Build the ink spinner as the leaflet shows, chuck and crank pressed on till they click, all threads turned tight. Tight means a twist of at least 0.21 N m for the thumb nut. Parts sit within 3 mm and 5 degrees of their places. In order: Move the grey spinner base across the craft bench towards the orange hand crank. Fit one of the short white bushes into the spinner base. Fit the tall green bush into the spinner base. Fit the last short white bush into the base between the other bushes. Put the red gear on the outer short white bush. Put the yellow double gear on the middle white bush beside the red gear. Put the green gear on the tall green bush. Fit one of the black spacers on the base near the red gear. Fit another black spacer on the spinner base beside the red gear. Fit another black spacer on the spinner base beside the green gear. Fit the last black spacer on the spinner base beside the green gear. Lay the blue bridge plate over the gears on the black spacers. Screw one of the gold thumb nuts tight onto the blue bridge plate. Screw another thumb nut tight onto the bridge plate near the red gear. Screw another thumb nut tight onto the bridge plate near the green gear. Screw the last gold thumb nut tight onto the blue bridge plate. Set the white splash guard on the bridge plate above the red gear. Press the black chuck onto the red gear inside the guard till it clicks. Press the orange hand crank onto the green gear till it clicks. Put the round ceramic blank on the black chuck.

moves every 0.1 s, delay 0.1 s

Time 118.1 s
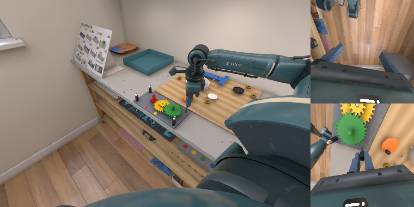C542 R537598357500600500517500599014e600541318 L406580242500600500419500441110e377532173 E464542

R500506500
R500506500
R500506500
R500506500
R500505500
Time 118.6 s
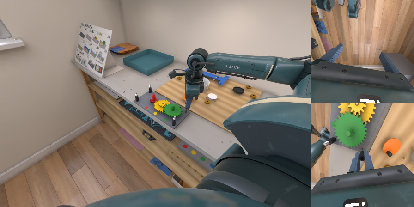C541 R537602360500600499515501599014e601542322 L408580243500600500420500440110e380533174 E464542

R500505500
R500506500
R500506500
R500506500
R501505500
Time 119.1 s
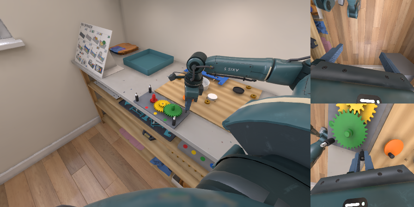C542 R537604357500600500517500599014e600541318 L406580242500600500419500441110e377532173 E464542

R500505500
R500506500
R500507500
R500506500
R500505500
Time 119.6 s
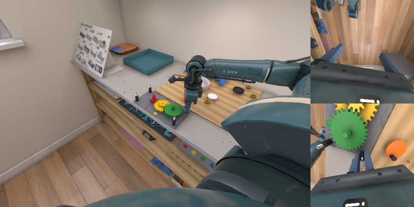C542 R537608357500600500517501599014e600542319 L406580242500600500419500441110e377532173 E464542

R500506500
R500505500
hold
hold
R500501500499500500510
R500501500499500500509
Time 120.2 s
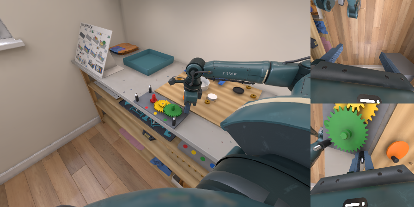C541 R537610360500600500515500599014e601542322 L408580243500600500420500440110e380533174 E464542

hold
hold
hold
hold
R501485500
R502468501
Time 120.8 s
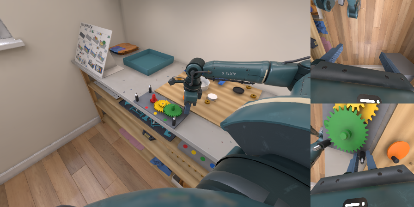C542 R537609357500600498517501599023e600542319 L406580242500600500419500441110e377532173 E464542

R507452501501502500500
R515446502500505500531
R531454505500510500500
R547468509500515500500
R557484515500517500500e519499476
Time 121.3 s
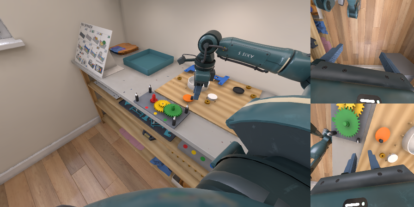C541 R547587362500600500525500597038e605540318 L408580243500600500420500440110e380533174 E464542

R559495522500516500500e514501481
R558500528499515499500e508501489
R556501532500513499500e502500498
R555501535500511499500e497501505
R553501538500510500500
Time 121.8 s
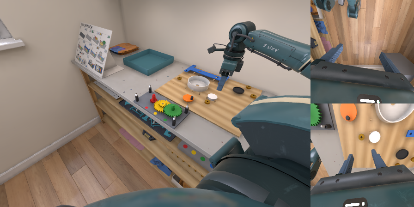C541 R576584375499600499550501586054e610540310 L408580243500600500420500440110e380533174 E464542

R552503539501510500500
R550507539501509499500
R547518536501508499500
R540529531500507499500
R526533520500505498500
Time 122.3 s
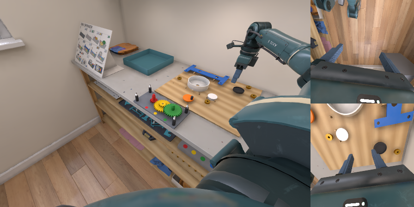C541 R602589395498600499564501577054e604540319 L408580243500600500420500440110e380533174 E464542

R512531511
R504519504
R501507502
R499501501501500500500
hold
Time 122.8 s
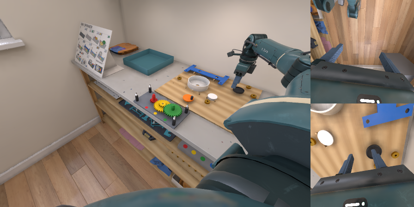C542 R608598395500600499567500574054e597541321 L406580242500600500419500441110e377532173 E464542

R500500500
B501500500
B507499500
B519496500
B534493500
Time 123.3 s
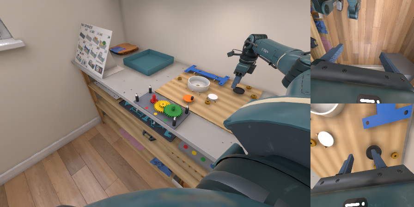C541 R607598396500600500567500574054e597541321 L406579243500600500419500441110e377532174 E464542

B547490500
B556489500
B561488499
B562488499
B559488500
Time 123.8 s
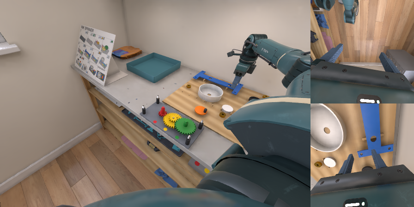C542 R606599402500600500566500575054e599542325 L407580246500600500420500440110e380533174 E464542

B553490500
B544492500
B531494500
B516496500
hold
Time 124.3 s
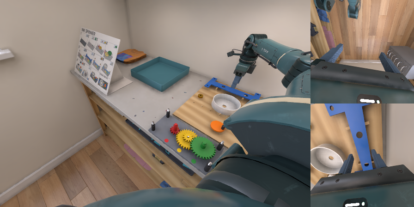C542 R606598397500600500568500574054e596541322 L405579244500600500419500441110e375532175 E464542

hold
hold
hold
hold
hold
R499514501
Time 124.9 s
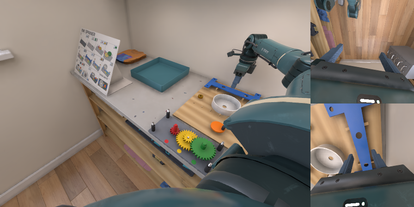C542 R606598396500600500568500574054e596541321 L405579243500600500419500441110e375532174 E464542

R498527503
R499530503
R500523501
R500512500
hold
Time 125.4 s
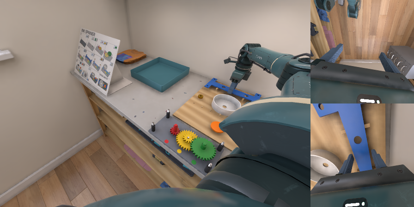C542 R606608396500600500568500574054e594543323 L405579243500600500419500441110e375532174 E464542

R500500500
R500500500500500500477
hold
hold
hold
